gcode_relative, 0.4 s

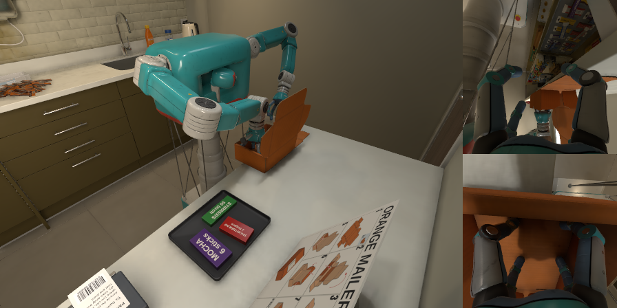R 335 -40 815, 1 1 -100, -75 66 0, 85, tips 0 -50 123, 48 0 123, 0 49 123, -48 0 123. L 241 263 835, 20 -66 -72, 57 68 -46, 81, tips 0 51 123, 44 0 123, 0 -44 123, -102 0 103. Base. Camera 795 -690 1377, -55 60 -58, 75 66 -3

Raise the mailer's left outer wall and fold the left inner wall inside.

T1 G91 G1 X0.0 Y0.0 Z0.0 A0.0 B0.0 C0.0 S87.6
T1 M100 (index) 1.6 0.0 -0.1
T1 M100 (ring) -1.9 0.0 0.7
T2 G91 G1 X-31.9 Y4.0 Z-11.7 A-2.6 B0.5 C2.9 S77.5
T2 M100 (thumb) 0.0 -1.6 0.0
